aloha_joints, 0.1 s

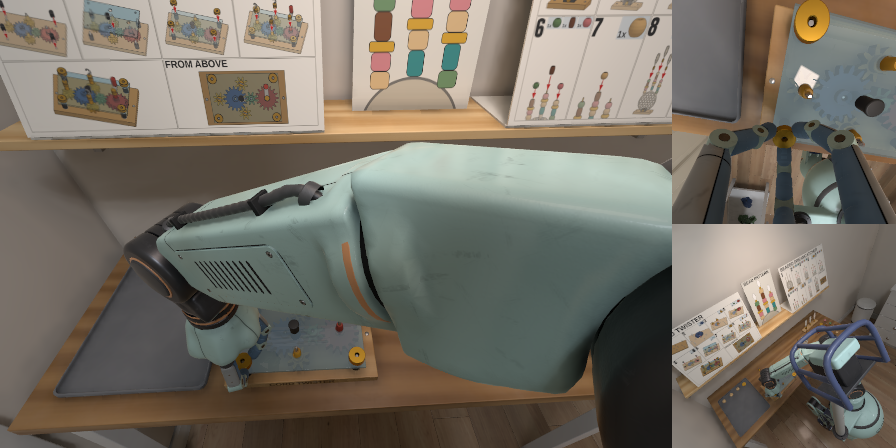R joints -53 9 103 -13 61 167, 305 342 58, 0 0 -100, -32 -95 0, 21, tips 0 -18 145, 16 10 146, -16 9 146. Torso joints 28. Base. Head -3 42. Camera 105 206 518, 74 -4 -67, -5 -100 0
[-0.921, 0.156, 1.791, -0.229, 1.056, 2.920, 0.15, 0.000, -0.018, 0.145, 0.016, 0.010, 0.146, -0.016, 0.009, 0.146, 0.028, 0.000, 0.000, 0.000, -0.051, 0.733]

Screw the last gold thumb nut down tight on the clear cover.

[-0.921, 0.155, 1.791, -0.230, 1.055, 2.921, 0.05, 0.000, -0.017, 0.145, 0.014, 0.009, 0.145, -0.014, 0.008, 0.145, 0.028, 0.000, 0.000, 0.000, -0.051, 0.733]
